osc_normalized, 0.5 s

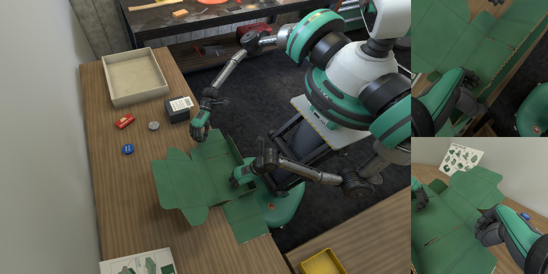R 465 -187 69, 4 46 -89, 89 39 24, 1, tips 16 42 121, 20 55 123, 4 59 124, -12 63 122, -27 65 110. L 372 48 24, -21 8 -97, -91 35 23, 49, tips 15 -15 124, 21 -78 125, 4 -80 125, -13 -80 121, -27 -82 109. Base. Camera 686 294 867, -24 -51 -83, -92 40 3

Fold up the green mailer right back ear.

[0.178, -0.202, -0.016, 0.279, 0.107, -0.457, 0.68, -0.007, -0.070, 0.028, 0.004, 0.048, 0.018, 0.000, 0.023, 0.006, 0.000, 0.000, 0.000, 0.000, 0.000, 0.000, 0.000, 0.000, 0.000, 0.000, 0.000, 0.000, -0.29, 0.004, 0.006, 0.006, 0.002, -0.011, -0.005, 0.000, 0.000, 0.000, 0.000, 0.000, 0.000, 0.000, 0.000, 0.000, 0.000, 0.000, 0.000]
